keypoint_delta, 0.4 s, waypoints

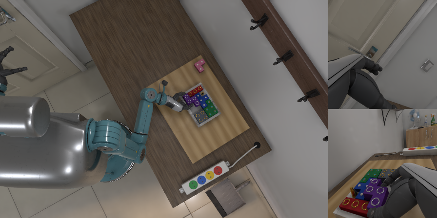R 114 1306 267, 67 61 42, 53 0 -85, 34, tips 15 13 124, 15 80 125, 7 45 62. L -676 1116 419, 78 13 61, 61 7 -79, 96, tips 15 12 123, 21 -106 124, 4 -106 125. Camera 1371, -1 99 16, 100 1 0

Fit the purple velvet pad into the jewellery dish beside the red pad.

R500508501508501486492501513t501515499i501486499m500500500 L500500500500500500500500500
